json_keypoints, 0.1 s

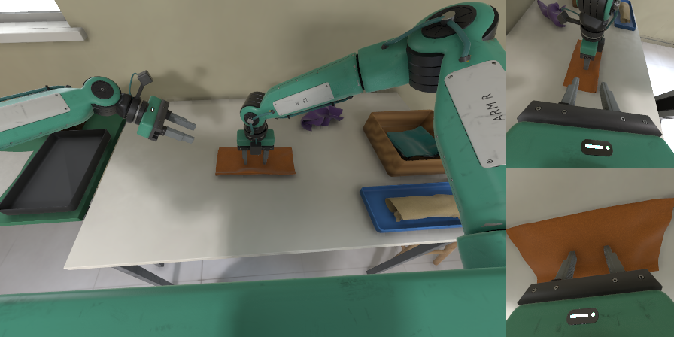R 584 -34 14, -1 0 -100, -3 -100 0, 55. L 572 151 162, 1 -81 -58, -100 -2 0, 41. Head -3 53. Camera 130 -2 573, 60 -3 -80, -5 -100 0
{"right": {"points": [585.0, -33.8, 134.1, 584.9, 3.5, 14.1, 582.5, -71.0, 14.1]}, "left": {"points": [570.3, 248.5, 232.0, 541.4, 150.3, 162.4, 602.6, 151.3, 162.5]}, "head": [-0.050, 0.923]}

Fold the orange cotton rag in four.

{"right": {"points": [584.3, -33.8, 129.8, 584.8, 3.5, 9.8, 582.4, -71.0, 9.8]}, "left": {"points": [569.8, 248.4, 232.3, 541.0, 150.2, 162.7, 602.2, 151.1, 162.8]}}
